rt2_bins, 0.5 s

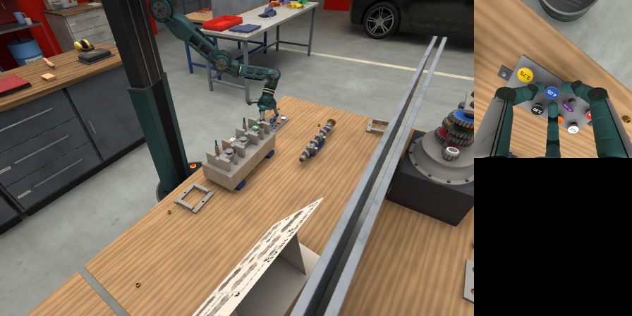R 545 33 30, 0 0 -100, 24 97 0, 34, tips 0 -25 152, 22 12 153, -23 13 152. Base. Camera 791 -1145 799, -26 72 -65, 95 30 -6

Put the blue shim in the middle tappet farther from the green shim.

0 128 128 128 128 128 128 221 128 132 128 125 127 128 132 126 128 128 128 128
